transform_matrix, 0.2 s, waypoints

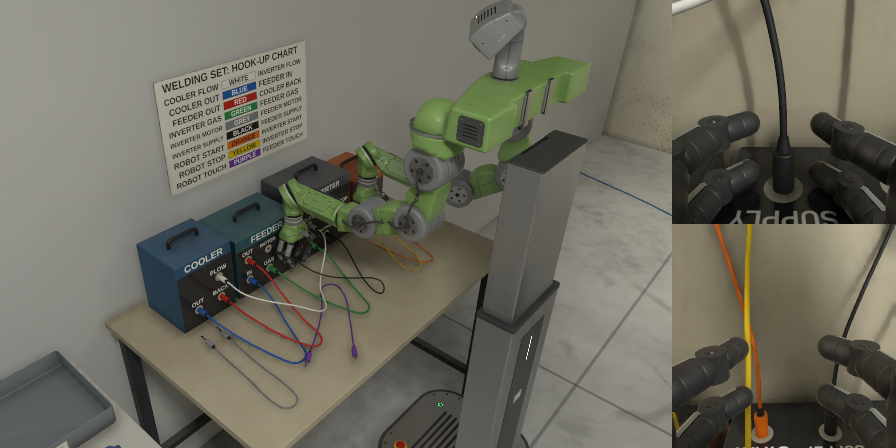R 482 -43 138, 1 1 -100, -1 100 1, 43, tips 19 -30 146, 18 30 146, -18 30 146, -18 -30 146. L 578 204 65, 2 0 -100, 1 100 0, 32, tips 19 24 147, 18 -23 146, -18 -25 146, -18 25 147. Base. Camera -610 1321 1227, 57 -63 -53, -74 -67 1
right matrix: -1.000 -0.011 0.013 0.482 -0.011 1.000 0.010 -0.043 -0.013 0.010 -1.000 0.138; gripper: 0.043; thumb: 0.019 -0.030 0.146; index: 0.018 0.030 0.146; middle: -0.018 0.030 0.146; ring: -0.018 -0.030 0.146
left matrix: -1.000 0.014 0.017 0.578 0.014 1.000 -0.003 0.204 -0.017 -0.003 -1.000 0.065; gripper: 0.032; thumb: 0.019 0.024 0.147; index: 0.018 -0.023 0.146; middle: -0.018 -0.025 0.146; ring: -0.018 0.025 0.147
base: 0.000 0.000 0.000

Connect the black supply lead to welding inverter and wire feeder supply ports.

right matrix: -1.000 -0.011 0.003 0.454 -0.011 1.000 0.003 -0.079 -0.003 0.003 -1.000 0.154; gripper: 0.044; index: 0.018 0.030 0.147
left matrix: -1.000 0.014 0.014 0.575 0.014 1.000 -0.002 0.203 -0.014 -0.001 -1.000 0.070; gripper: 0.047; thumb: 0.019 0.030 0.147; index: 0.018 -0.030 0.146; middle: -0.018 -0.031 0.146; ring: -0.018 0.030 0.147
